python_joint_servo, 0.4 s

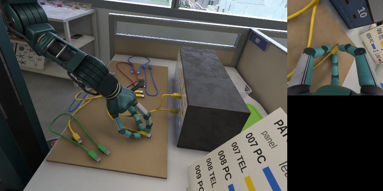R joints 31 2 79 38 -76 28, 470 -133 30, 61 -21 -77, 9 -94 32, 24, tips 0 -20 153, 18 10 152, -18 10 152. Torso joints 762. Base. Camera 474 -535 442, -2 82 -57, 100 7 7
arm.servo_j([0.536, 0.026, 1.385, 0.660, -1.320, 0.482])
arm.gripper.move(0.024)
arm.move_thumb(0.000, -0.020, 0.153)
arm.move_index(0.018, 0.010, 0.152)
arm.move_middle(-0.018, 0.010, 0.152)
torso.move(0.762)
base.move(0.000, 0.000, 0.000)

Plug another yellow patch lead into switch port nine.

arm.servo_j([0.534, 0.043, 1.339, 0.665, -1.297, 0.465])
arm.move_thumb(0.000, -0.019, 0.153)
